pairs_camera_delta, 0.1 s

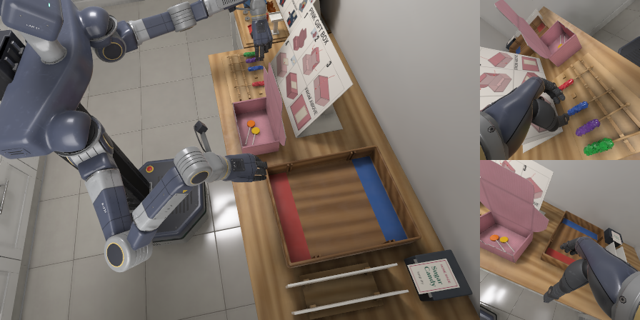R 5 25 830, 0 22 97, 98 -19 4, 96, tips 15 -12 123, 21 106 124, 4 106 125, -13 107 122, -28 104 102. L 76 -454 1198, 5 42 91, -18 -89 42, 29, tips 15 -24 124, 24 -69 125, 7 -69 126, -10 -40 66, -21 -39 60. Base. Camera 1798, -5 -46 -88

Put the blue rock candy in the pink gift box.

R: position x=+0 y=+0 z=+0 thumb thumb_x=+0 thumb_y=+0 thumb_z=+0 | L: position x=-8 y=+8 z=+11 rotation rx=+0.1 ry=+0.5 rz=+1.1 grip=-1 thumb thumb_x=+0 thumb_y=+0 thumb_z=+0 index index_x=+0 index_y=+1 index_z=+0 middle middle_x=+0 middle_y=+0 middle_z=+0 ring ring_x=+0 ring_y=+0 ring_z=-1 little little_x=+0 little_y=+0 little_z=+0 | base forward=+0 left=+0 turn_left=+0.0
